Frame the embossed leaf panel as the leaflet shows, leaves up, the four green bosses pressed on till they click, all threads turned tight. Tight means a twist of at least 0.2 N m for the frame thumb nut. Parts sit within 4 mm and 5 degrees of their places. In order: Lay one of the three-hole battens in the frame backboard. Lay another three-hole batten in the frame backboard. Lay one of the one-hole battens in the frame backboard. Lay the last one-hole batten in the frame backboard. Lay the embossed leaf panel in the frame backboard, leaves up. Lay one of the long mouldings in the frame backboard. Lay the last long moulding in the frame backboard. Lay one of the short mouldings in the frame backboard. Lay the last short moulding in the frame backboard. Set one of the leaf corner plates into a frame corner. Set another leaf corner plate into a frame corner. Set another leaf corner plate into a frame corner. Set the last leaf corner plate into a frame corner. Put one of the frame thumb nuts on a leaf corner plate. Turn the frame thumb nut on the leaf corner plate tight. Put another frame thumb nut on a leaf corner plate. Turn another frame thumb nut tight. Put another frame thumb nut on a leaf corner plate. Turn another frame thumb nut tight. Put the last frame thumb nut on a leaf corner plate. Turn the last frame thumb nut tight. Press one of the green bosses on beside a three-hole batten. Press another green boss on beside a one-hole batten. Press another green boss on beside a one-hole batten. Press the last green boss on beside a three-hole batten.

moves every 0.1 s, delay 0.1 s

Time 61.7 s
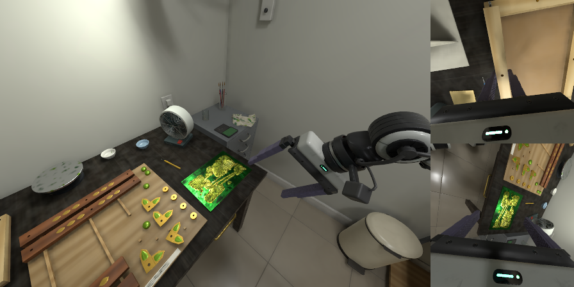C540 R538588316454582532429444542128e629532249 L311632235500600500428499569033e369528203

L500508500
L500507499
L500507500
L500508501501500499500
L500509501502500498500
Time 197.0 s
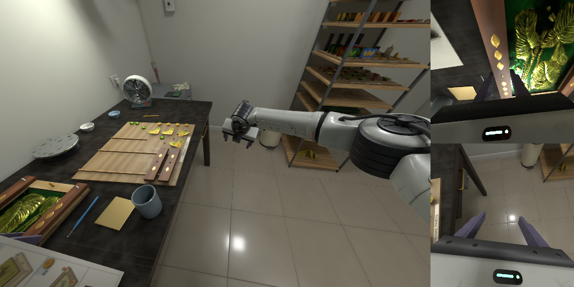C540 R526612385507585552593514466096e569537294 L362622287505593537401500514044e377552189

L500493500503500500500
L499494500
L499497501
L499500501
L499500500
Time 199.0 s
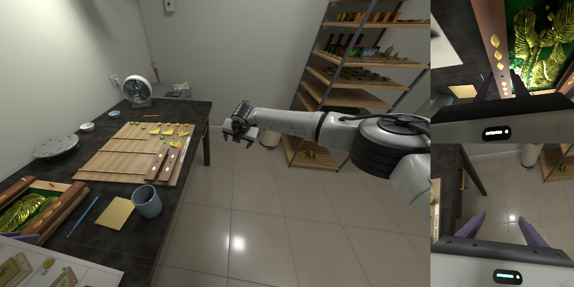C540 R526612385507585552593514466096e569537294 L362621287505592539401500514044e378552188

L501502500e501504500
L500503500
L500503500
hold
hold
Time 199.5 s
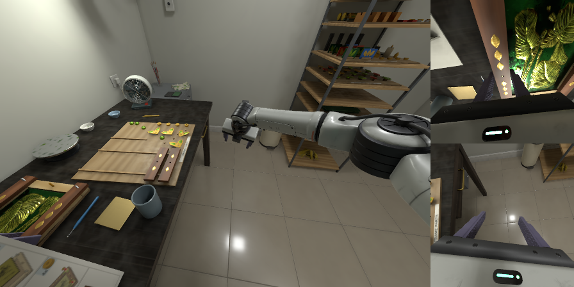C540 R526612385507585552593514466096e569537294 L362622287505592539401500514044e378553188

L500498500502500499500
L500496500
L500494500502500500500
L500494500
L499497501501500500500
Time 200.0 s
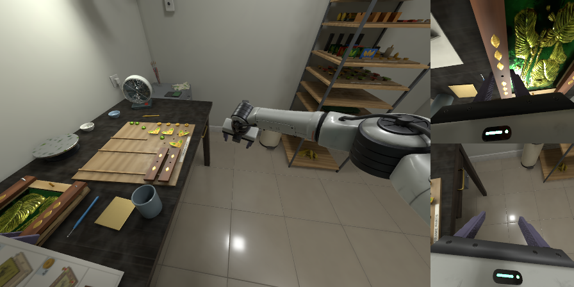C540 R526612385507585552593514466096e569537294 L362620287506591541401500514044e379553187

hold
L500500501
L501500501
hold
L502500500
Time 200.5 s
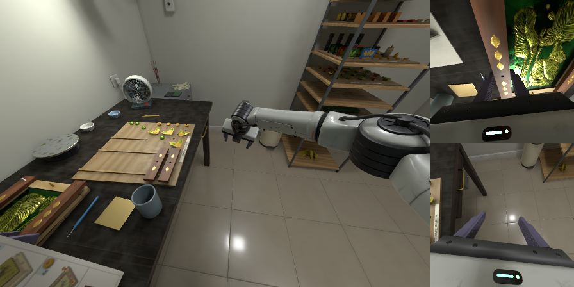C540 R526612385507585552593514466096e569537294 L362620287506591541401500514044e379553187

L502500499
L501500498e499493500
L500501498e498489499
L499500498e498490500
L499500499
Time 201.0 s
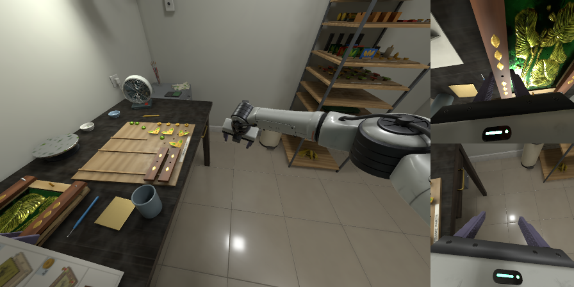C540 R526612385507585552593514466096e569537294 L362620287506591541401500514044e379550187

L498500500
hold
L499500501
L500500502
L501500502
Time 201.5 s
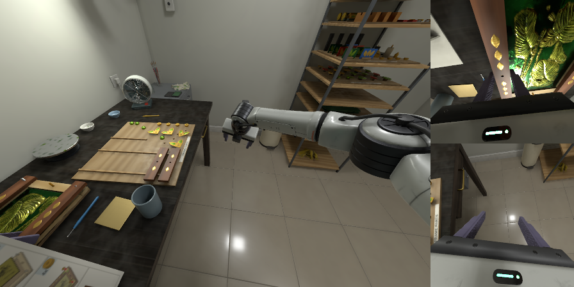C540 R526612385507585552593514466096e569537294 L362621287506591541401500514044e378549188

L501500500
L501501499
L500503499
L500504500
hold
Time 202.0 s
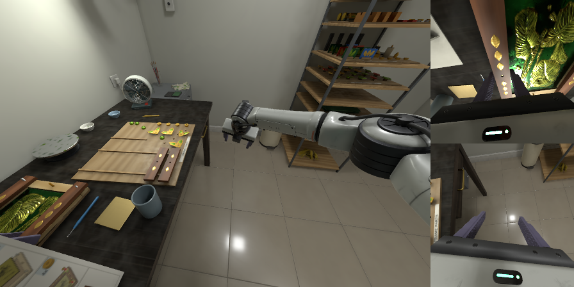C540 R526612385507585552593514466096e569537294 L362622287506591541401500514044e378549188

hold
L500500500
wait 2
L500498500
L500495500502500500500
L500494500503500500500
L500494500
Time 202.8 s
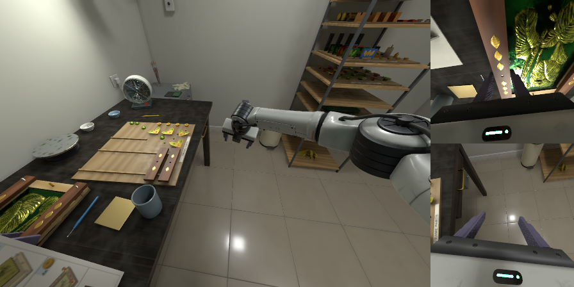C540 R526612385507585552593514466096e569537294 L362621287506590542401500514044e379549186

L500497501501500499500
L499500501
L499501500
L500500499
hold
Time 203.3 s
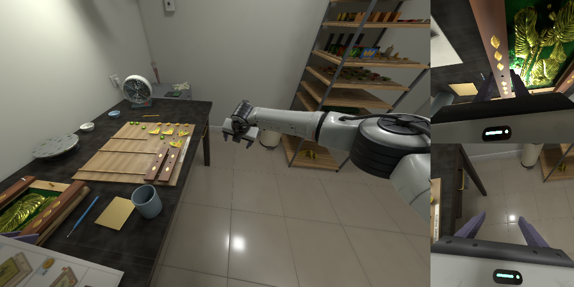C540 R526612385507585552593514466096e569537294 L362620287507590544401501514044e379550186

L501500499e499494500
Le498490500
L501500500
L501500501e498494501
hold
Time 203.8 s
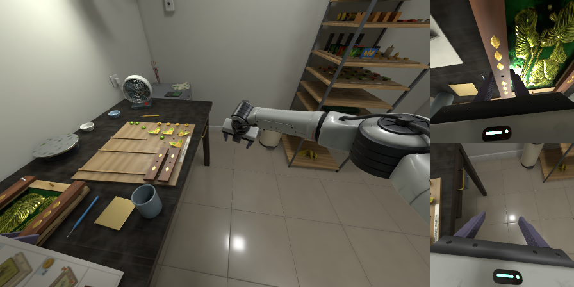C540 R526612385507585552593514466096e569537294 L362620287506590544401500514044e379547186

hold
L499500501
hold
L499500500
L499500499
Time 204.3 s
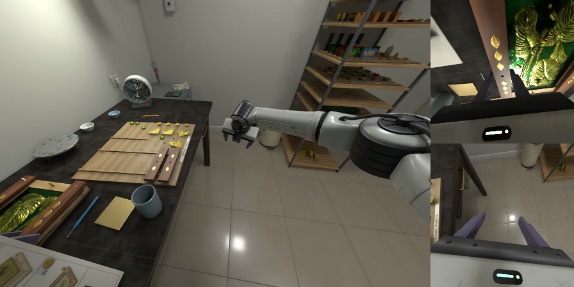C540 R526612385507585552593514466096e569537294 L362620287507590544401500514044e378546187

hold
L500500499
L501501500
L501503500
L501504500
hold
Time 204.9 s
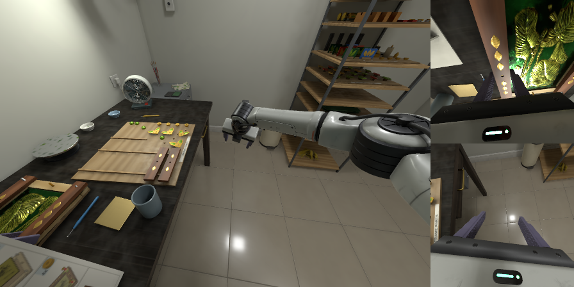C540 R526612385507585552593514466096e569537294 L362621287506590543401500514044e378546187

hold
hold
L500495500
L500489500
L500483500501500500500
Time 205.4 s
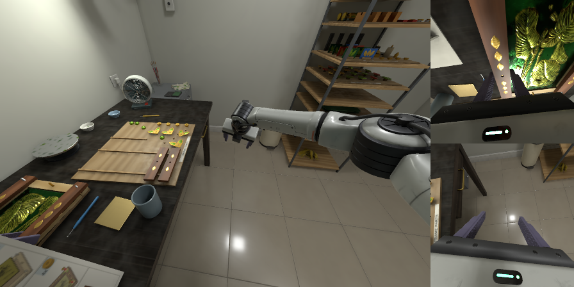C540 R526612385507585552593514466096e569537294 L362619287506590544401500514044e378545186

L500481500502500500500
L500480500e503500497
L499481501
L492490502
L484499502
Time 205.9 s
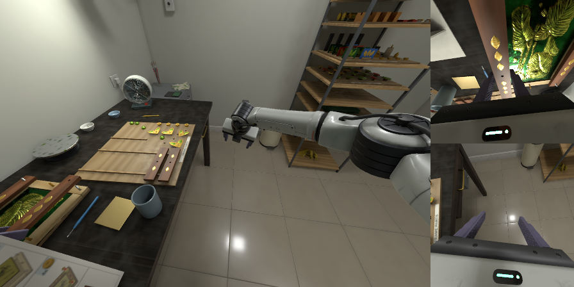C540 R526612385507585552593514466096e569537294 L360610287506589545401500514044e379544185

L479502503
L478503503
L481502503
L484501502
L491501501
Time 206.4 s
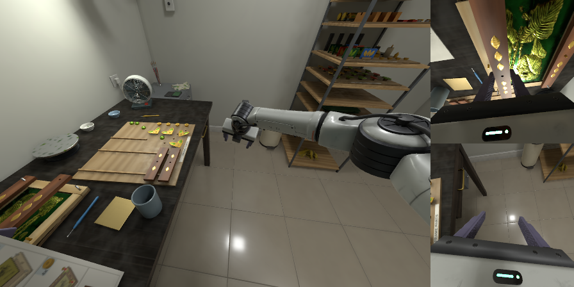C540 R526612385507585552593514466096e569537294 L350612289507589545401500514044e376545190

hold
hold
L500499500
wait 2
L513499498501500500500e505503494
L526500497e509502488
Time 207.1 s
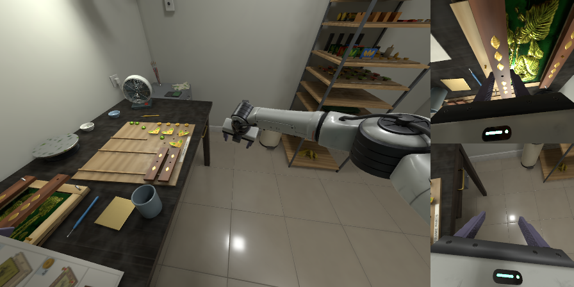C540 R526612385507585552593514466096e569537294 L350612289506589545401500514044e376545189

L529502497501500500500e509500488
L525505497e508501489
L515507498501500499500e505501494
L505508500e501503500
L501508500
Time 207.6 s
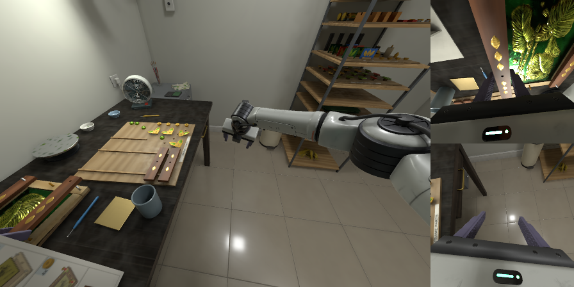C540 R526612385507585552593514466096e569537294 L362614287506588547401500514044e380546185

L500507500
L500509499
L500512499
L500517499
L499521499e497498503
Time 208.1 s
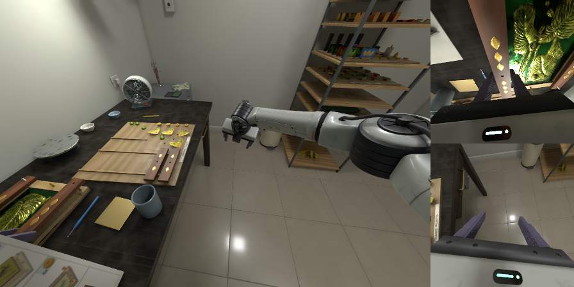C540 R526612385506585552593514466096e568537295 L361617288506587548401499514044e379547185

L499520499e496496504
hold
hold
hold
L500508498
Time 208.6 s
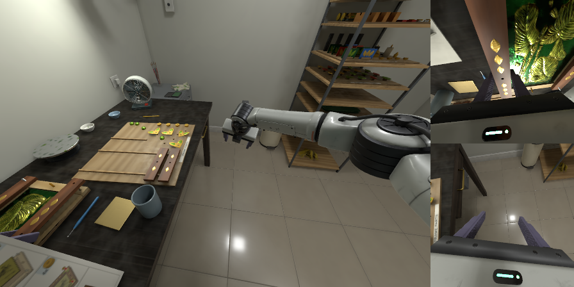C540 R526612385506585552593514466096e568537295 L361619288507587549401500514044e379546185

L500502498496500500500
L500494498
L500485498497500501500
L501479500498500501500
L499481501498501500500
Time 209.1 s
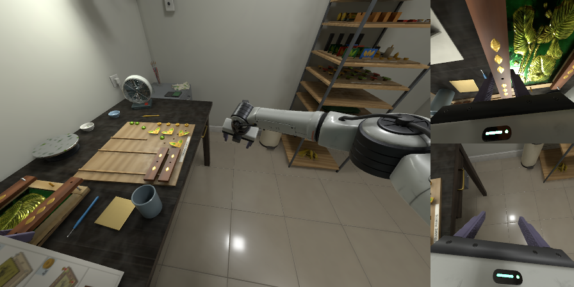C540 R526612385507585552593514466096e569537294 L362614287506589545401499514044e378542186

L492489502e497502504
L484498502e497505504
L479502503
L478502503
L481502503
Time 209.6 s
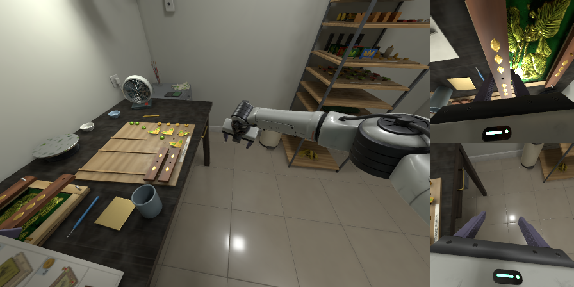C540 R526612385507585552593514466096e569537294 L353612289507590544401500515044e376543189

L484502502
L491501501
hold
L500499500
hold
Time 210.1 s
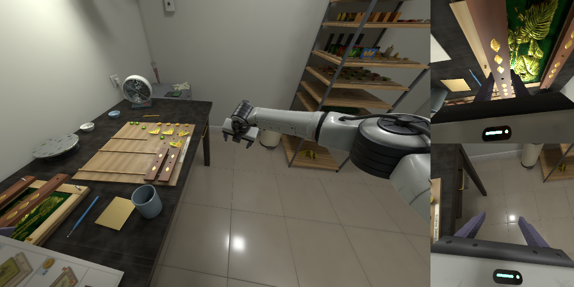C540 R526612385507585552593514466096e569537294 L349612289506590544401500515044e375543191

hold
L514501498501499500500
L527503495502499500500
L530506494503500499500e513505483
L526509495e511507486
L515510498501500499500
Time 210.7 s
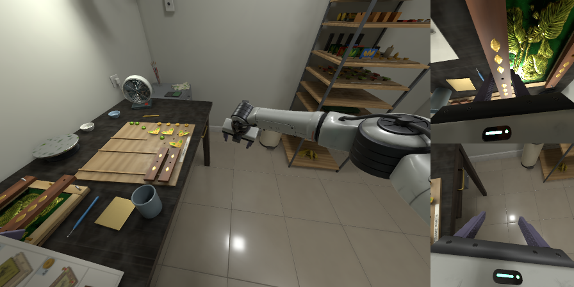C540 R526612385507585552593514466096e569537294 L360614287506588547401500514044e379544185

L505509500
L501509499
L500508500
L500509500
L500511500e497496503
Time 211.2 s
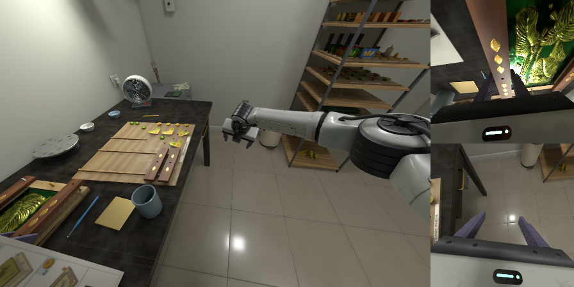C540 R526612385507585552593514466096e569537294 L362620287507588547401500514044e379545185

L500512500e497493502
L500510499e497494503
L500505499e498497503
L500503499e500499500
L500502499501500500500e501500499
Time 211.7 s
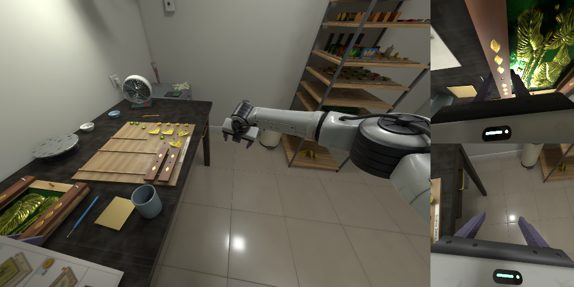C540 R526612385507585552593514466096e569537294 L362624287507588547401500514044e378542187

hold
hold
L500498500
L500496500502500500500
L499493500503500500500
L499493501e501494498
